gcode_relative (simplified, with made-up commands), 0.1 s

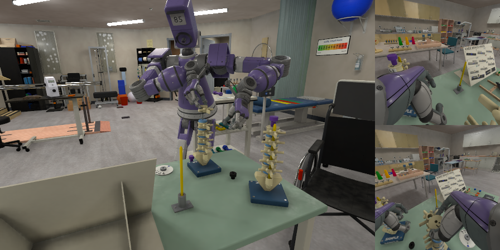R 406 187 306, 17 55 -82, 96 -29 0, 22, tips 15 21 124, 15 72 125, 6 45 64, -10 43 56. L 472 304 231, 28 -50 -82, -87 -49 0, 27, tips 16 -17 107, 17 -76 107, 6 -44 74, -10 -40 66. Base. Camera 1248 425 473, -90 -33 -28, -34 94 -2

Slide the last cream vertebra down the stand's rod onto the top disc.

T1 G91 G1 X-0.4 Y-0.5 Z-7.0 A0.0 B0.0 C0.0 S7.2
T2 G91 G1 X0.0 Y0.0 Z0.0 A0.0 B0.0 C0.0 S27.6
